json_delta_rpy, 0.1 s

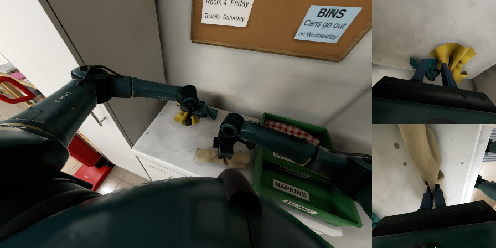R 410 -38 57, 1 -2 -100, -99 -15 0, 7. L 580 127 93, 42 -6 -91, 13 99 -1, 35. Base. Camera 104 24 582, 62 20 -75, 31 -95 0

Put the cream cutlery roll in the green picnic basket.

{"right": {"position": {"x": 0.7, "y": -0.3, "z": 6.2}, "rotation": {"roll": 0.1, "pitch": -0.2, "yaw": -0.3}, "grip": 0.05}}
